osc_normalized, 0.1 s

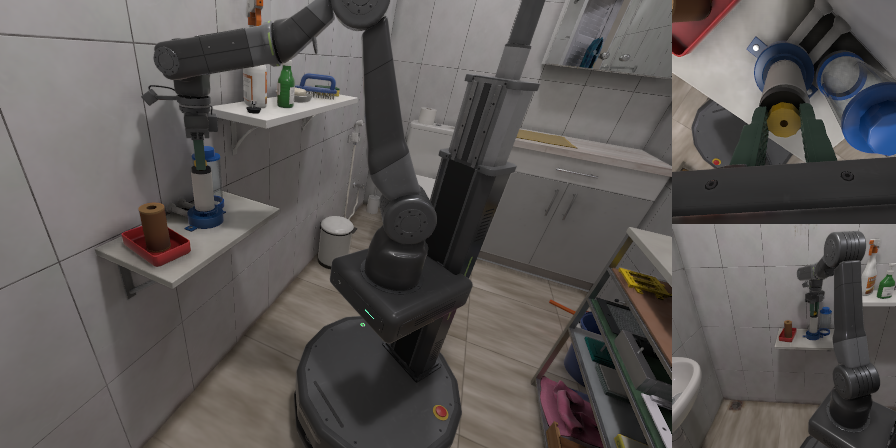R 434 -347 163, 0 0 -100, -20 -98 0, 26. Base. Camera 593 442 443, -52 -70 -49, -83 55 11

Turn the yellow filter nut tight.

[0.000, 0.000, 0.000, 0.000, 0.000, -0.023, 0.28, 0.000, 0.000, 0.000]
